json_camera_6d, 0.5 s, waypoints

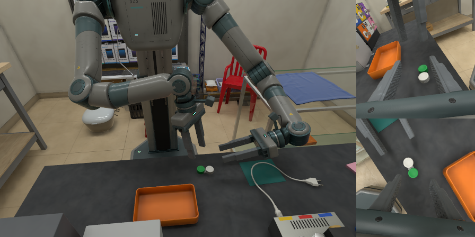R 68 111 702, 23 86 46, -58 50 -64, 60. L 168 126 709, -94 29 15, 1 -42 91, 60. Base. Camera 630, -3 -80 -60
{"right": {"position": [0.068, 0.111, 0.702], "rotation": [0.779, 0.119, -0.615, -0.583, 0.500, -0.641], "gripper": 0.060}, "left": {"position": [0.168, 0.126, 0.709], "rotation": [-0.329, -0.857, -0.397, 0.013, -0.425, 0.905], "gripper": 0.060}, "base": [0.000, 0.000, 0.000]}

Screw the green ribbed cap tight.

{"done": true}
